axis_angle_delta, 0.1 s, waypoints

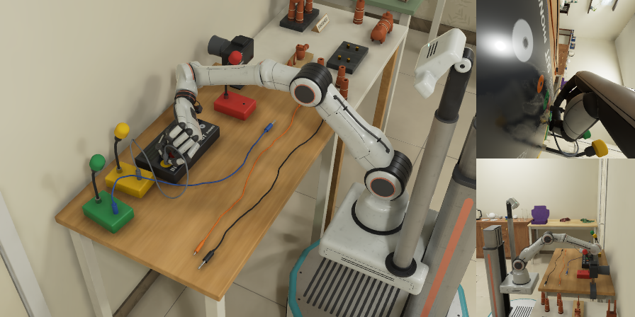R 667 276 58, 27 82 -50, -93 36 9, 0, tips 21 53 154, 26 81 157, 9 64 89, -14 61 80, -31 59 72. Base. Camera -146 1281 1266, 35 -64 -69, -88 -48 0

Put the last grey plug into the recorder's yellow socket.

position: 0.0 0.1 0.2; rotation: -0.44 -0.90 0.01 2.6; thumb: 0.7 2.5 -1.4; index: 0.6 -2.5 -1.6; middle: 0.0 0.0 0.0; ring: 0.0 0.0 -0.1; little: 0.1 0.0 0.0
base: 0.0 0.0 0.0
